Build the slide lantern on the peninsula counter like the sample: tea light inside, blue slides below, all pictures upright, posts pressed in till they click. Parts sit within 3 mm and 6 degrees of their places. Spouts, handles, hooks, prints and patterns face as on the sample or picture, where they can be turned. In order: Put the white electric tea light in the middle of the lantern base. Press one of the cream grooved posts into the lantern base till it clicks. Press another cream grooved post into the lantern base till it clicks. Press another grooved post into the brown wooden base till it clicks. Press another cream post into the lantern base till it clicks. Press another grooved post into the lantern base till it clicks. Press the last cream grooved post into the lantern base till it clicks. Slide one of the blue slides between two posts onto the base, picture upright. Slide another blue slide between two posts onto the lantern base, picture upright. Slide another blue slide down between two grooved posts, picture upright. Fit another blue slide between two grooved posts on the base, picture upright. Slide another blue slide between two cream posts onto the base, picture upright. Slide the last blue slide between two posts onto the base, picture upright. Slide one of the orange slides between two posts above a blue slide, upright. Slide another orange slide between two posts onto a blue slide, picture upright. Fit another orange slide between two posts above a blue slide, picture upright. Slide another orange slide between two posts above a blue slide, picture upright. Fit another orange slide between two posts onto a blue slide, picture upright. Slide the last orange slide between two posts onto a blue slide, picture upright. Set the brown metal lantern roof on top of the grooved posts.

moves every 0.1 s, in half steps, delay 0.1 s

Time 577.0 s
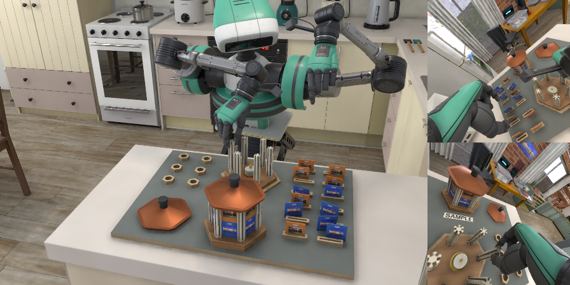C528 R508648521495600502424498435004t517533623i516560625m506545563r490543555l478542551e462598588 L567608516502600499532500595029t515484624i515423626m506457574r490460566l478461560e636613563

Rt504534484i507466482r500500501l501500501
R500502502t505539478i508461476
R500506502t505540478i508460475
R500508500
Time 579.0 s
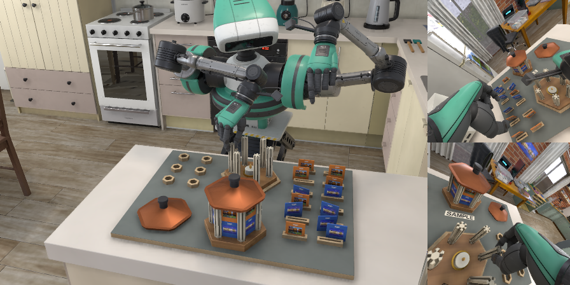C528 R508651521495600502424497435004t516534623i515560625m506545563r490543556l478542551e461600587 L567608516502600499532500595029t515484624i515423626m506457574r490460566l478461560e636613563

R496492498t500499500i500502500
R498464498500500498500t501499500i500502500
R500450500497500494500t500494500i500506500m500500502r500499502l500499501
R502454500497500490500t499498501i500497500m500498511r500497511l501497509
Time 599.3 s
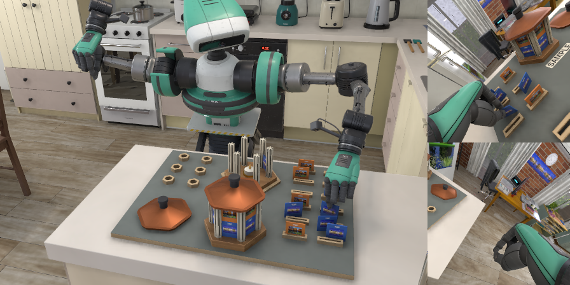C528 R399610574500600500461500408000t513540623i518551625m506544568r490541560l478540555e376616652 L571663467495599491550511586000t515462625i517449625m506456574r490460566l479461559e610619572

Lt501492498i501503499m500500497r500500497l501500497
Lm500500497r500500497
L499490506m500500497l500500498
L498470514500498498500m500500497r500500497l500500498
L492450535498494498500
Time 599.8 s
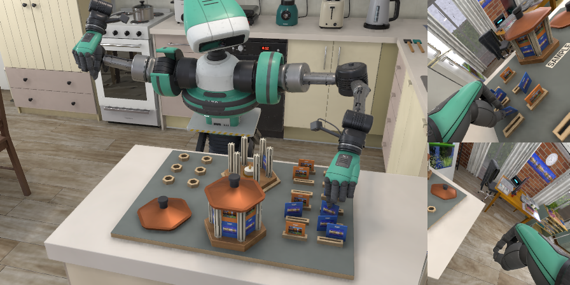C528 R399610574500600500461500408000t513540623i518551625m506544568r490541560l478540555e376616652 L571663467495599491550510586000t515463625i517450625m506456569r490460561l479461555e610619572

L483438562498490496500t501491497m500500497r500499498l500499498
L473438584498490496500
L464440589498488496500
L458446589500488496500r500498499
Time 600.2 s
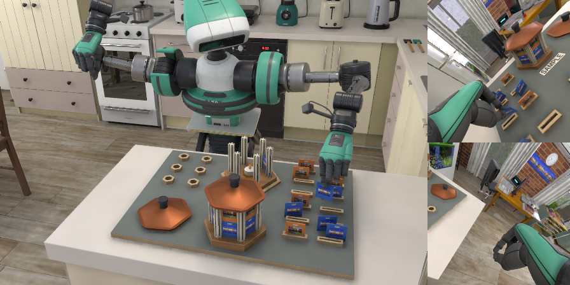C528 R399610574500600500461500408000t513540623i518551625m506544568r490541560l478540555e376616652 L568651480498599488544511589000t515463625i517450625m506456566r490459559l478460553e617621582

L452448588500488496500
L448448587500488496500
L443450585500488496500
L439452584499488494500e495486494
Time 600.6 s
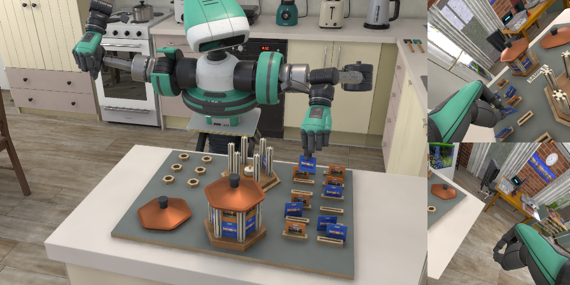C528 R399610574500600500461500408000t513540623i518551625m506544568r490541560l478540555e376616652 L559642495501599486537512592000t515463625i517450625m506456565r490458558l478460553e620623586

L435454582499488494500
L431456578501488494500
L426456577502488496500
L422462573502488496500
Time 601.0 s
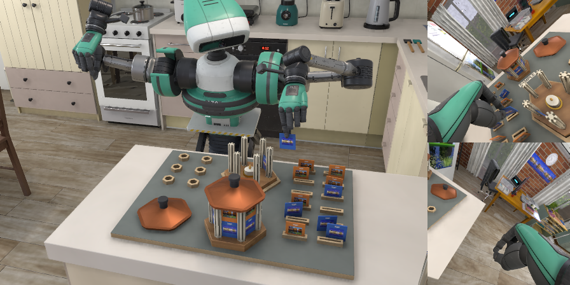C528 R399610574500600500461500408000t513540623i518551625m506544568r490541560l478540555e376616652 L547632512506599485529513595000t515463625i517450625m506456565r490458558l478460553e618618585

L417470570500488496500
L422486557499490494500e457432473
L436510542500492496500t502491497i500502499
L457526525502494498500
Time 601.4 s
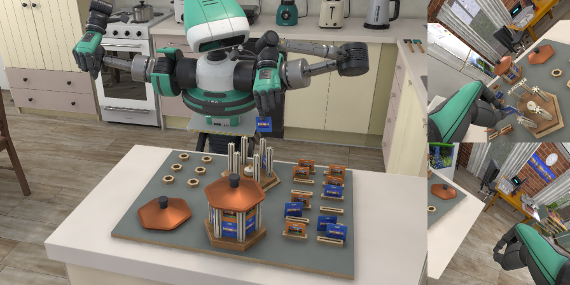C528 R399610574500600500461500408000t513540623i518551625m506544568r490541560l478540555e376616652 L531626525511598485521513597000t515463625i517450625m506456565r490458558l478460553e611604580

L481530510
L496522502
hold
hold
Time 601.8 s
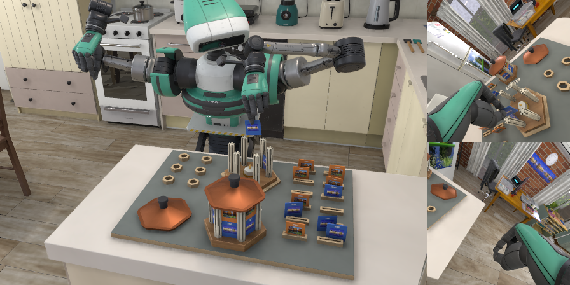C528 R399610574500600500461500408000t513540623i518551625m506544568r490541560l478540555e376616652 L526632528512598486519512598000t515463625i517450625m506456565r490458558l478460553e607601578

hold
hold
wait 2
L500502498502498500500
L498506496510494497500
